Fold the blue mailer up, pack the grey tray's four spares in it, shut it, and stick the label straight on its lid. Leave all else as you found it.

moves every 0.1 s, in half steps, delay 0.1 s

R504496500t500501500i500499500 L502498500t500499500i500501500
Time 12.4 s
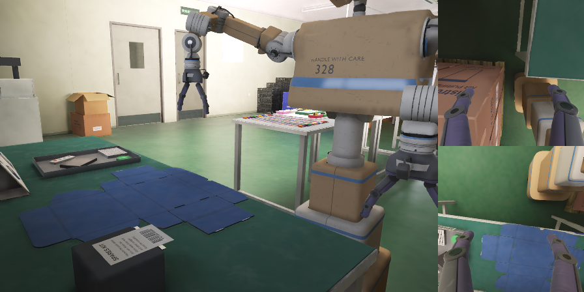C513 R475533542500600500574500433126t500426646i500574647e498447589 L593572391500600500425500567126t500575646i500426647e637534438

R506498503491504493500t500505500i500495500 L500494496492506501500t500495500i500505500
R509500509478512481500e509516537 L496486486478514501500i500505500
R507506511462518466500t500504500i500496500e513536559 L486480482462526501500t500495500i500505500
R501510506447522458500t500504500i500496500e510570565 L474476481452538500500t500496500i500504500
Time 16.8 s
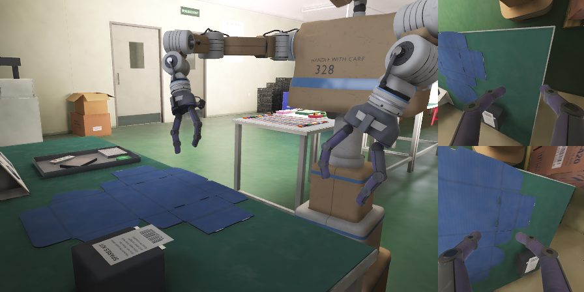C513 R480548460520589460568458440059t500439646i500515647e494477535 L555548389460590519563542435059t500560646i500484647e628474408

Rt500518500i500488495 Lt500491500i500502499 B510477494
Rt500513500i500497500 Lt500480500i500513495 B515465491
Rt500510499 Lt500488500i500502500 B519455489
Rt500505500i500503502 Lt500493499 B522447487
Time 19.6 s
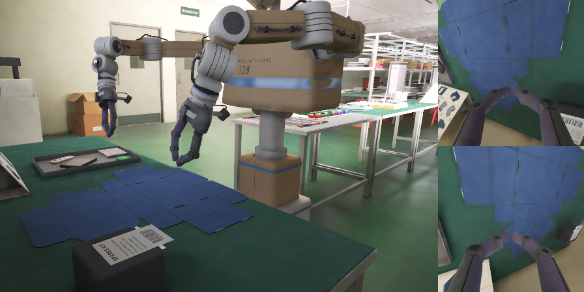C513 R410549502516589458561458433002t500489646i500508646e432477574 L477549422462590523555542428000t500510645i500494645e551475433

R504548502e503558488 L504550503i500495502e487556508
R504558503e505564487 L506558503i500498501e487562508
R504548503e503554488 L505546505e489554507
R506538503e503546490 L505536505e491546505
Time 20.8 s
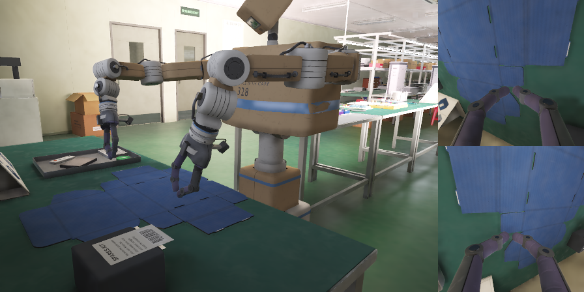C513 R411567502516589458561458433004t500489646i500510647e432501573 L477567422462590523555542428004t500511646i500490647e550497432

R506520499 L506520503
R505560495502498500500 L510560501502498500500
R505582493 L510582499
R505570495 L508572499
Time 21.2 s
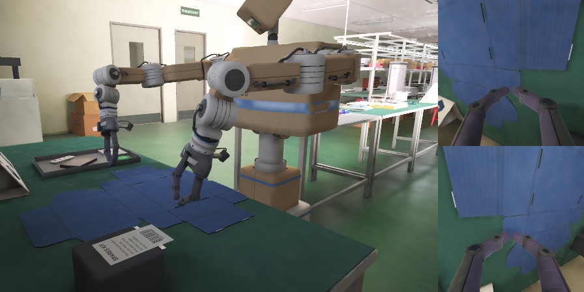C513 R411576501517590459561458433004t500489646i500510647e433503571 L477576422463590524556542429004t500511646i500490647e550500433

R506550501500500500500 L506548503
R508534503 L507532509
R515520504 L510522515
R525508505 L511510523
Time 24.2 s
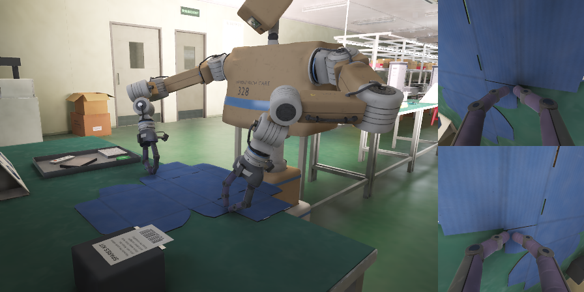C513 R441585514518590460563458435005t500487647i500510647e432518595 L508585441462590523558542430008t500514648i500490647e587518422

R494478501500516486500t500503499 L508466569t500495498e489482495
R488484501501528476500t500507497 L509468590t500493498e479482496
R484490502502534468500 L508476600502502500500t500494498e468484500
R480492500502538464500t500504498 L507488606506502497500e454490506
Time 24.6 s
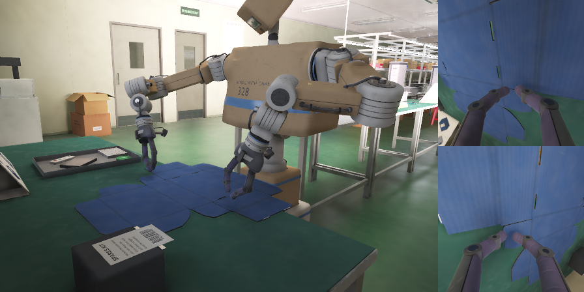C513 R440581514522588458551453428007t500485648i500510647e432517596 L509578453462590522558542430007t500514647i500490647e586515421

R480494500502540464500 L507498606509504495500e449500510
R482494500500540464500 L507504606511504493500e442510517
R484494502500538464500 L507508608513504492500e438506520
R482494502500538466500 L505510608513504492500e434506524
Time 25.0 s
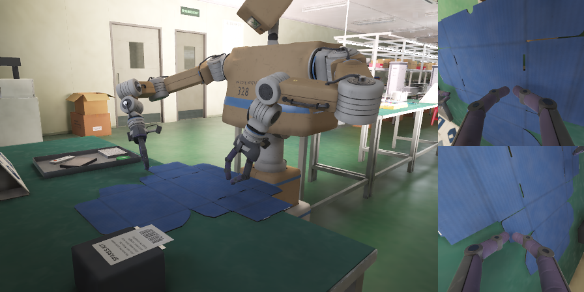C513 R436580514532581451516445418004t500489646i500510647e432518598 L510578475465590527558544431004t500511646i500490647e576514423

R482492500502540466500 L507510608513504492500
R484492500502540466500 L507508606511504493500
R486494500502538464500 L505512588509502495500
R486496500500538464500 L505520558505502495500
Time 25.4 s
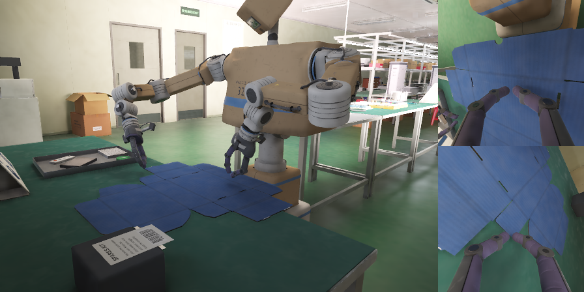C513 R432579513537573442479446418004t500489646i500510647e433521600 L511580497471589535559546434004t500511646i500490647e562517429

R490500499502538466500 L503528528504502498500
R490502497502538466500 L503532508502500500500
R493516493504536463500 L504532500
R496538484505532459500 L504534500
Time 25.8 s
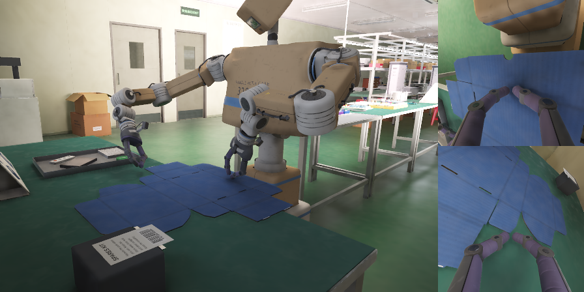C513 R429579513537564433445457428004t500489646i500510647e435525603 L511585505473588538559547434003t500510646i500490647e558523433

R502540484506524467500 L502528500
R503522492504512483500
hold
Lt500502501
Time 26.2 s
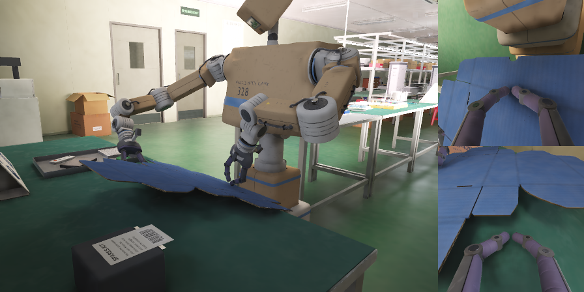C513 R428586510539558429426474438004t500489646i500510647e437529599 L511591505473588538559547435003t500509646i500490647e560527434

hold
Lt500503501
hold
R502496496
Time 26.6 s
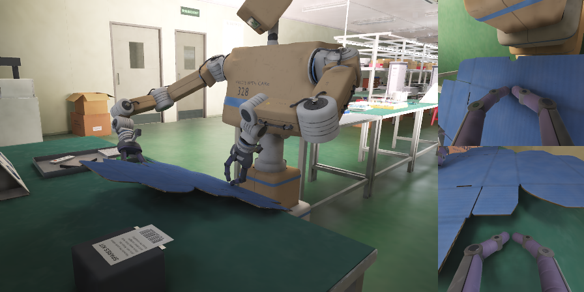C513 R428586510539558429426474438004t500489646i500510647e437529599 L511591505473588538559547435003t500510646i500490647e560526434

hold
hold
Lt500502500
hold
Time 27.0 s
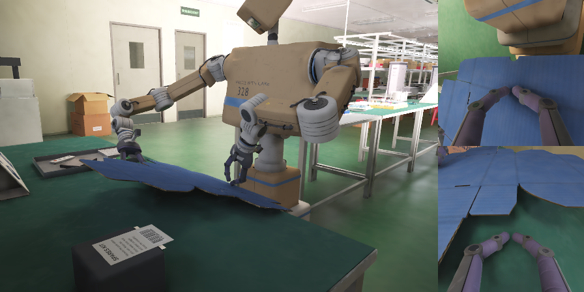C513 R428586510539558429426474438004t500489646i500510647e437529598 L511591505473588538559547435004t500510646i500490647e560526434

R504496500
R516498486498500498500
R529502470
R538502461498500498500 Lt500502501
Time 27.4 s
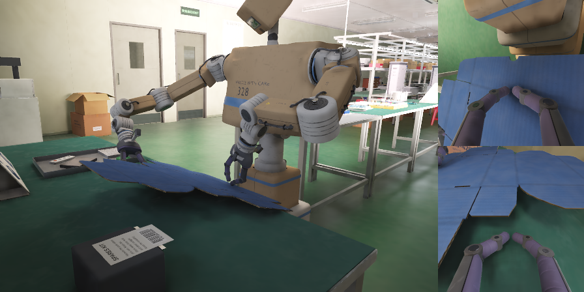C513 R429586509539558428426474438004t500489646i500510647e437529598 L511591505473588538559547435004t500510645i500490647e560526434

R536500463496500498500
R523500477
R511498493498500498500
hold
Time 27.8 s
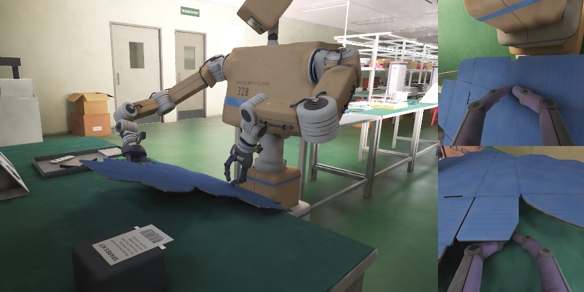C513 R435587502540556427426473439003t500490646i500510647e439533595 L511591505473588538559547435004t500511646i500490647e560526434

Lt500502502
L502496500500500502500
Rt500499501 L502478498499498508500
L500458496500496514500
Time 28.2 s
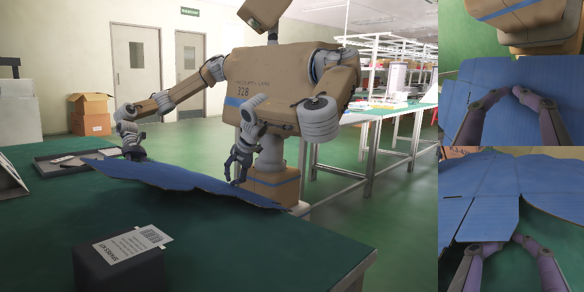C513 R435587502540555427425474439003t500490646i500510647e439533595 L511591505472588538559547435004t500511647i500490647e561526434

L491450493500498518500t500501500
L478458488500498516500
L447474480502498514500t500500499
L418488474505498509500t500498499
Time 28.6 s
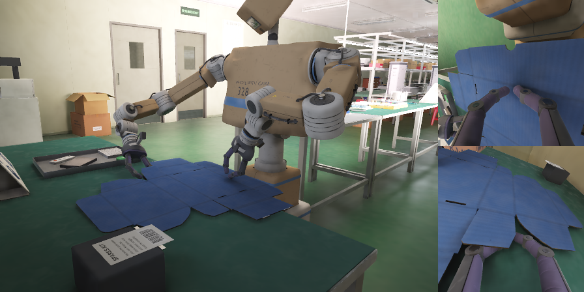C513 R435587502540555427425474439003t500490646i500510647e439533595 L509582503462585537555553436006t500512647i500490647e562524431

L401496468509500507500
Rt500498501 L405498467509500507500
L418504472507500507500
L437512479505500507500
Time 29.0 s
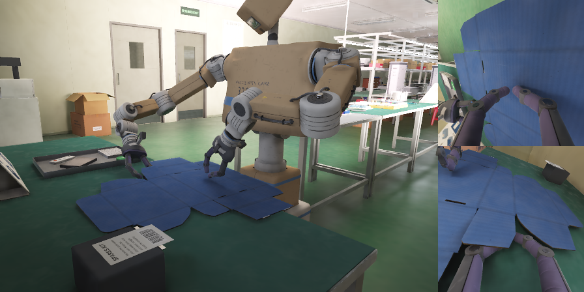C513 R435587502540555427425474439003t500490646i500510647e439533595 L490581497458581541553559438004t500511646i500490647e560523433

L464524488e489508511
L489530495
L502522498
Lt500503501
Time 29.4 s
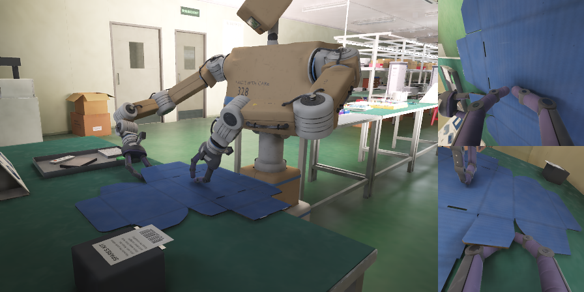C513 R435586502540555427425474439003t500490646i500510647e439533595 L481585494456579543551562440001t500508645i500490647e558525435

Rt500498500 Lt500507503
Lt500509504
R506494499502500502500 Lt500510504
R516476500509500507500 Lt500511505
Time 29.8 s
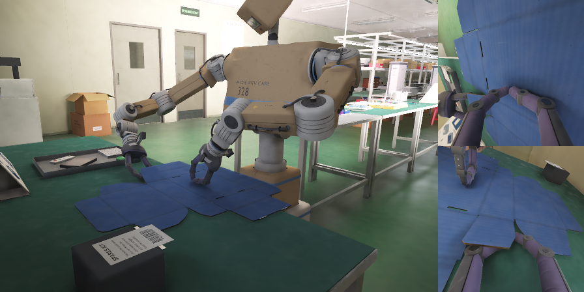C513 R435587502540555427425474439003t500490646i500510647e439533595 L481586494455578543551562440000t500505643i500490647e558525435

R526456499513502510500 Lt500512505
R535448490514502512500 Lt500513505
R540452479514502512500t500501500 Lt500514505
R545462468514500512500i500495498e490484469 Lt500515506
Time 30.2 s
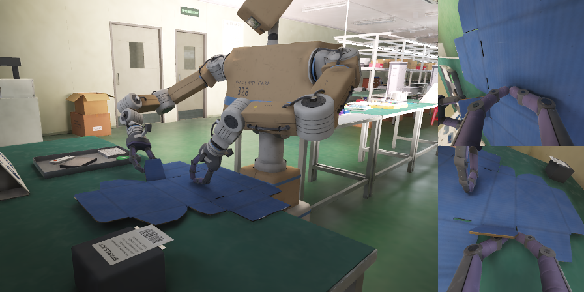C513 R439579501535564432426474437009t500488646i500514648e438532597 L481586494455578543551562440000t500506644i500490647e558525435

R548472462514500512500 Lt500516506
R549486456516502512500t500501500i500494498 Lt500516506
R547498454516502512500i500492497 Lt500517506
R545512454516502512500i500491497 Lt500518506
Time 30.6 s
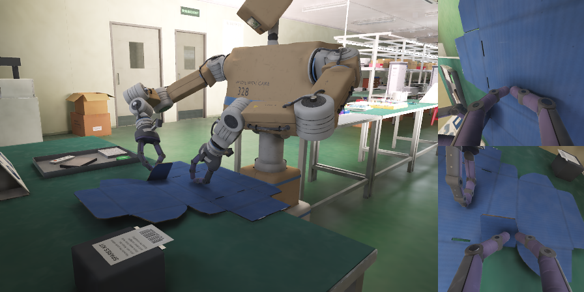C513 R448576493528574439428474436007t500490646i500513648e437529590 L481586494455578543550562440000t500507644i500490647e558525435

R537524459518502514500i500497499 Lt500518506
R532536464518502514500i500502500 Lt500519506
R527540471516502514500t500499500i500503501 Lt500520506
R516528484
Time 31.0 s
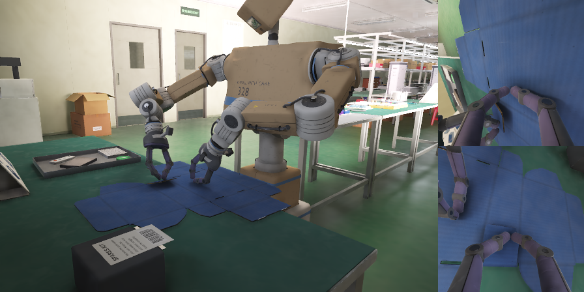C513 R455582485520583448430475433001t500490646i500508646e440529576 L481586494455578543550562440001t500507645i500490647e558525435

Rt500498501 Lt500521506
hold
Rt500495503 Lt500521506
R498500504t500494503
R486474520491498493500t500493503
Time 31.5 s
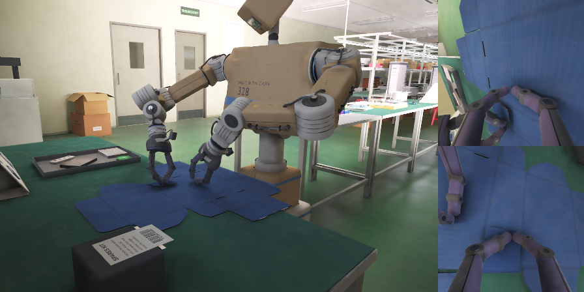C513 R456583484518584449430475433000t500493644i500510646e441529572 L481585494455578543550562440002t500509645i500490647e558525435

R472442538482498484500t500493503
R468422550478498481500t500496502
R474424555478494485500t500499500
R489446558474478503500t500503499
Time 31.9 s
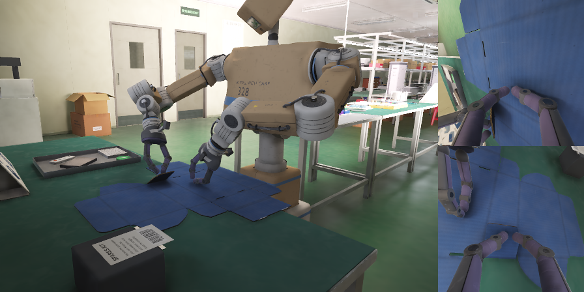C513 R452574490525577442428475435007t500486647i500510646e438528582 L481585494455578543550562440002t500509645i500490647e558525435

R505468558469464524500
R521488560466456534500t500503499
R528496563464452539500
R528500565464452539500
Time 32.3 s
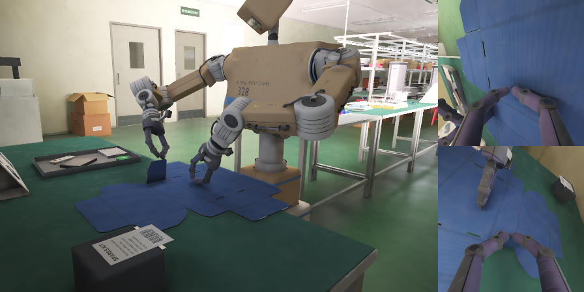C513 R452567501530568433448453429004t500489647i500510646e437529600 L481585494455578543550562440002t500509645i500490647e558525435

R530500567465452541500
R530500565467454540500 Lt500520506
R530500563466454538500
R530500563464452539500e517468571
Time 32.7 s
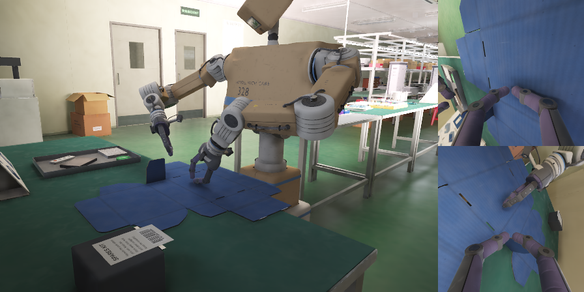C513 R458567515535560428488427433003t500489646i500510646e440528619 L481585494455578543550562440003t500509645i500490647e558525435

R528502563465452541500
R528502563467454540500
R530502563465452541500
R530502561465452541500
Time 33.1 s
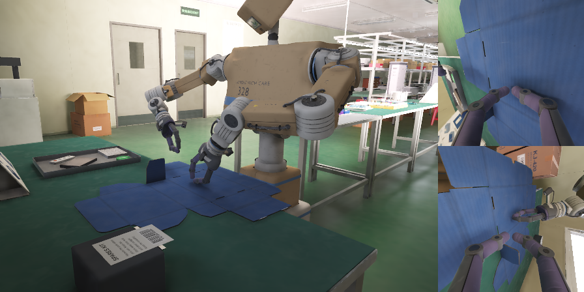C513 R463567528543554427530416456003t500489646i500510646e444520633 L481585494455578543550562440003t500509645i500490647e558525435

R529508559464454539500
R531522561458462539500
R533534560450470538500 Lt500519506
R538544562444476537500
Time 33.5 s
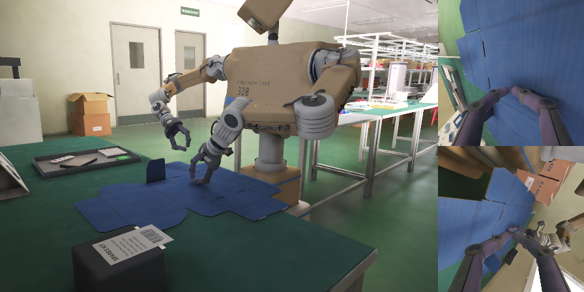C513 R469570540551548429562422492003t500489646i500510646e447513641 L481585494455578543550562440002t500509645i500490647e558525435

R537550560442478535500
R535556556444478535500
R532558550444478535500
R524572535439482530500
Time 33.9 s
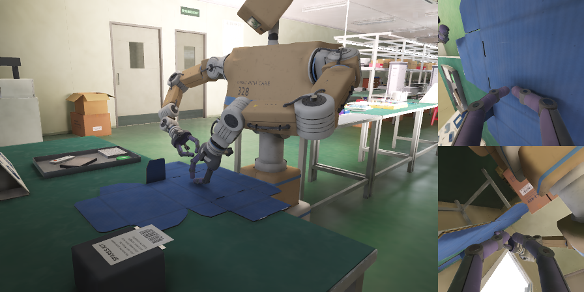C513 R476580553554531422577444531003t500489646i500510646e451513645 L481585494455578543550562440003t500509645i500490647e558525435

R518580514436488522500
R524570485445492513500
R536550461459496507500
R553526439478498503500
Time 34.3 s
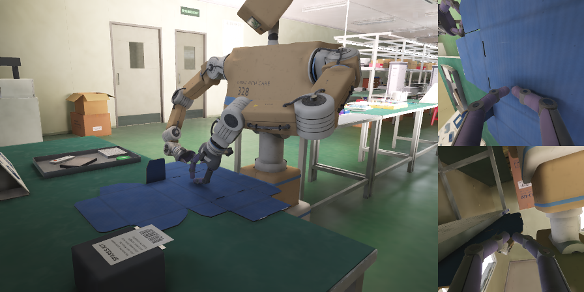C513 R481594556558505419579476556003t500489646i500510646e456534638 L481585494455578543550562440003t500509645i500490647e558525435

R568506425490498499500
R573496419496500498500
R576494414498500498500 Lt500518506
R574494414498500498500
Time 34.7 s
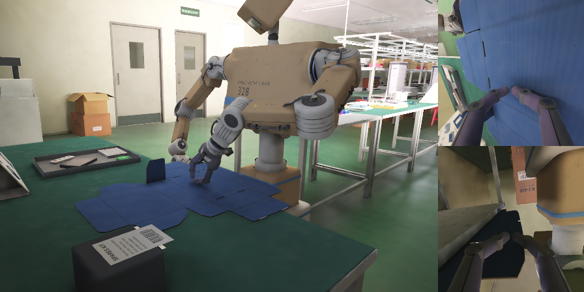C513 R493597542559495420579483559003t500489646i500510646e461546628 L481585494455578543550562440003t500509645i500490647e558525435

R569494421498500498500
R546496450
R518498482500500500500
hold
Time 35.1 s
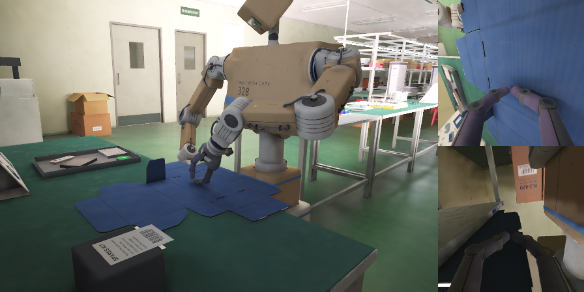C513 R506597527559492420578483560003t500489646i500510646e466553621 L481585494455578543550562440002t500509645i500490647e558525435

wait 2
R502498500
hold
R502500500
hold
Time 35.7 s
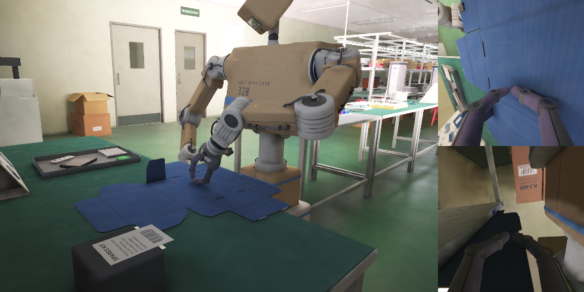C513 R507597527559492420578483560003t500489646i500510646e466553621 L481585494455578543550562440002t500509645i500490647e558525435

hold
Lt500519505
hold
R502480502511502493500
R502452504532506478500
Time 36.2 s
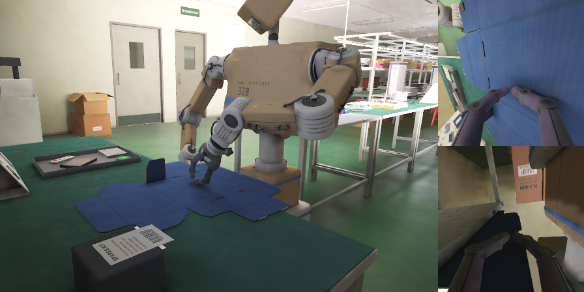C513 R506597527559493420578482560003t500489646i500510646e466553621 L481585494455578543550562440002t500509645i500490647e558525435

R502436504548506466500 Lt500518506
R500440500556506461500
R495450493556506461500
R491454489558508461500
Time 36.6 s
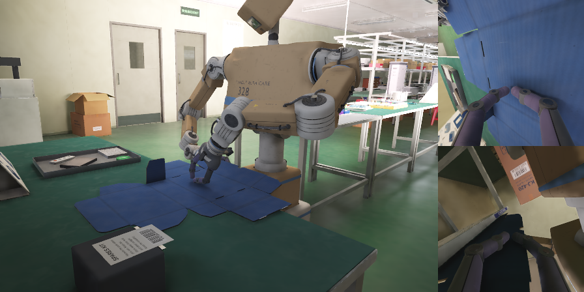C513 R506586527556507417572446544003t500489646i500510646e465547631 L481585494455578543550562440002t500508644i500490647e558525435

R486458484556512461500
R482462482556516461500
R479464478556518461500e468482488 Lt500520507
R477468475556520461500
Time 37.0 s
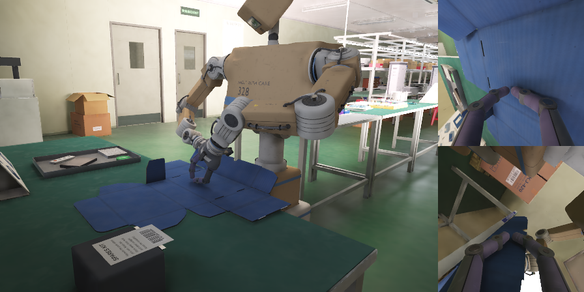C513 R503579524553524419555417511003t500489646i500509646e461542634 L481585494455578543550562440002t500508644i500490647e558525435

R472474471554522461500
R470480471552524462500i500501501
R468486470552526460500i500502501
R466492468547530458500t500502499 Lt500520506
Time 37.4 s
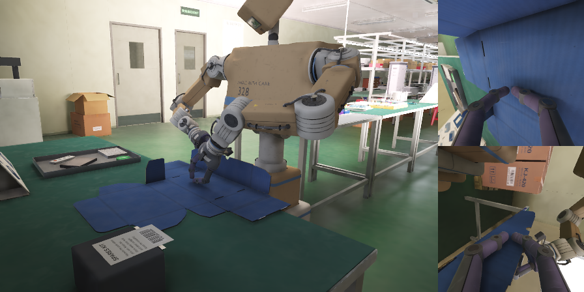C513 R498576520550539423528408471004t500487647i500508646e455540629 L480585494455578543550562440002t500509645i500490647e558525435

R466498468543532457500t500503498
R466504470541532455500t500505498i500504501
R468512470541534455500
R468520472541536457500t500506498
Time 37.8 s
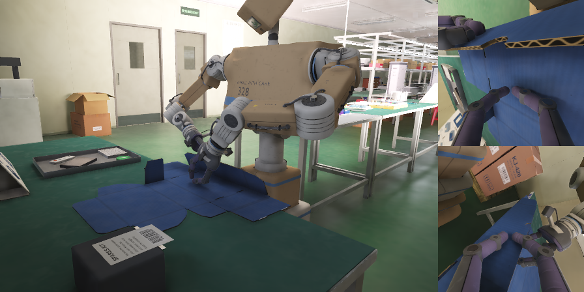C513 R492576514548547426490419442006t500487647i500510647e451541622 L480585494454578543550562440003t500509645i500490647e558525435

R475518477532530466500i500499500
R486510486516516484500i500499500
R493506491
Rt500502500i500499500 Lt500519505
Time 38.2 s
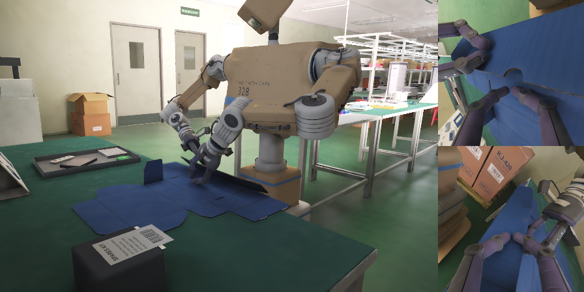C513 R488579511546551428466435432003t500490645i500511647e450542617 L480585494454578543550562440003t500509645i500490647e558525435

hold
R500500500491494511500
R511492509475480529500 Lt500518505
R522486517463468543500t500501500
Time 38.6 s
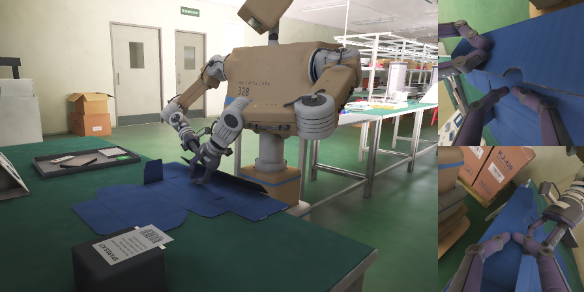C513 R489578512546551427471431434003t500491646i500510647e450542617 L480585494454578543550562440003t500509645i500490647e558525435

R529482523457464547500
R530486529455466548500
R525492537453468548500t500499500 Lt500518506
R514500551451470546500i500501500
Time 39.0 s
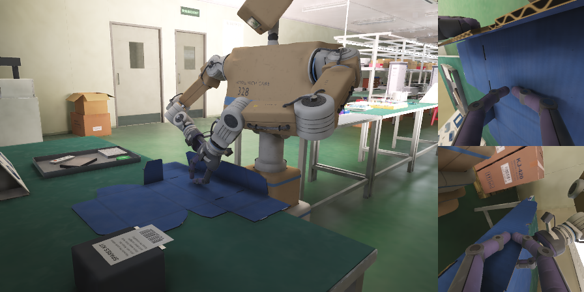C513 R494576517548544424511411455001t500491646i500509647e452541623 L480585494454578543550562440003t500509645i500490647e558525435

R500506564451470544500
R485512574470476534500
R467514579506486515500t500499500
R455516578540494497500
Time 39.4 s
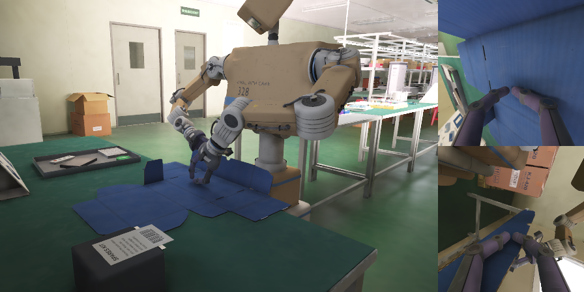C513 R492577531551538423541410483003t500490646i500510647e454533636 L480585494455578543550562440003t500509645i500490647e558525435

R447518579559498489500
R455514562551502490500
R476506533530502494500
hold
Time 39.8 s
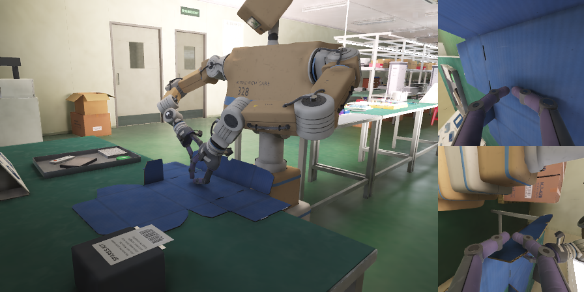C513 R483581545554558439536419454004t500489646i500510647e449520639 L480585494455578543550562440003t500509645i500490647e558525435

Lt500517506
hold
hold
R480494484500496500500
R458490471500492500500
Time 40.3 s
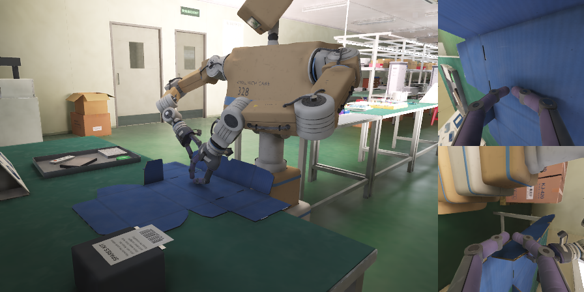C513 R482581545555559441536419453004t500489646i500510647e448520639 L480585494455578543550562440002t500509645i500490647e558525435

R455486459
R464482452500496500500
R477478444
R491478441502500502500
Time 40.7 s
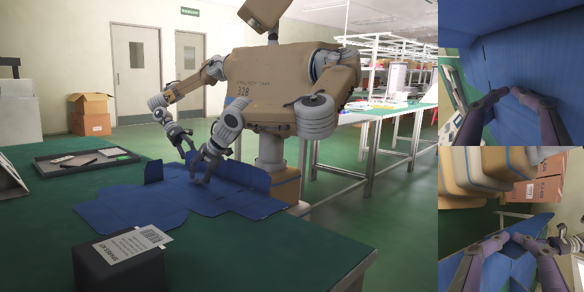C513 R474579538558558443537419455003t500489646i500509646e445525630 L480585494455578543550562440002t500509645i500490647e558525435

R507482439507500505500
R521486439511498505500
R533492444514496502500i500503501
R542498451518494500500 Lt500518506
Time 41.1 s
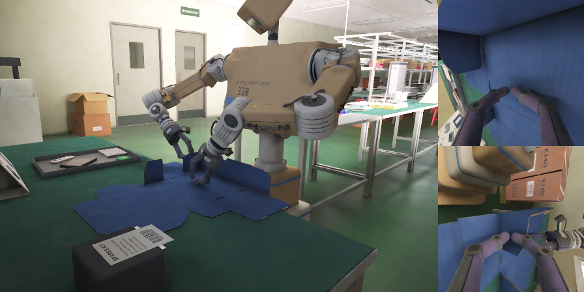C513 R474576526557562446539422452002t500489646i500508646e441530617 L480585494455578543550562440002t500509645i500490647e558525435

R552504462522492495500i500504501e487506411
R557508471523490493500e486494415
R561514485519490492500i500503501e494500436
R556518497513494494500i500502501
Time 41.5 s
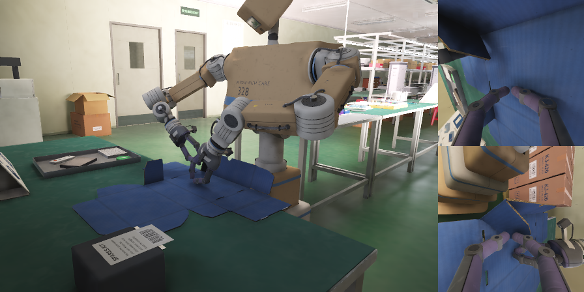C513 R484577517562567458540428443004t500489646i500510646e438531600 L480585494455578543550562440002t500509645i500490647e558525435

R536512502
R516502502i500499500
hold
Rt500500501
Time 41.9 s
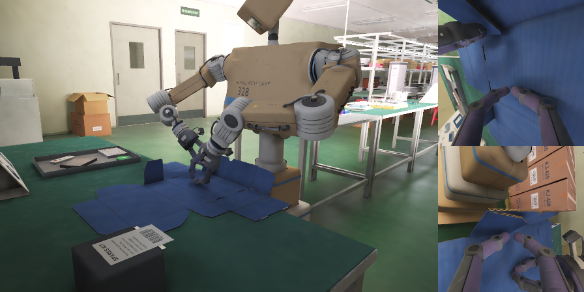C513 R492580517564568464540430440005t500490646i500512647e439533595 L480585494455578543550562440002t500509645i500490647e558525435

Ri500499500
R496496500
R468484504492502503500
R437470510483506506500t500499500
